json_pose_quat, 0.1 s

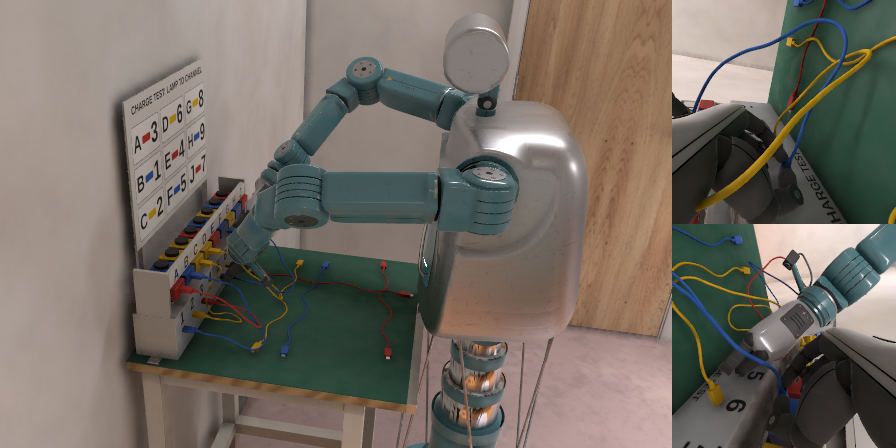R 587 -54 145, 62 7 -78, -5 100 5, 3, tips 15 34 106, 19 59 109, 6 45 62. L 591 -1 52, 55 -7 -83, 10 100 -2, 3, tips 17 -34 107, 19 -59 108, 6 -45 63. Base. Camera 155 1277 847, 13 -89 -43, -98 -17 5
{"right": {"position": [0.587, -0.054, 0.145], "rotation": [0.332, -0.017, 0.943, 0.031], "gripper": 0.003, "thumb": [0.015, 0.034, 0.106], "index": [0.019, 0.059, 0.109], "middle": [0.006, 0.045, 0.062]}, "left": {"position": [0.591, -0.001, 0.052], "rotation": [0.291, 0.043, 0.955, -0.025], "gripper": 0.003, "thumb": [0.017, -0.034, 0.107], "index": [0.019, -0.059, 0.108], "middle": [0.006, -0.045, 0.063]}, "base": [0.000, 0.000, 0.000]}

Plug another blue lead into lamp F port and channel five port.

{"right": {"position": [0.590, -0.054, 0.145], "gripper": 0.000, "thumb": [0.016, 0.041, 0.103], "index": [0.020, 0.050, 0.104]}, "left": {"position": [0.593, -0.001, 0.052], "rotation": [0.291, 0.043, 0.955, -0.024], "gripper": 0.000, "thumb": [0.019, -0.051, 0.096], "index": [0.021, -0.043, 0.098], "middle": [0.006, -0.045, 0.062]}}
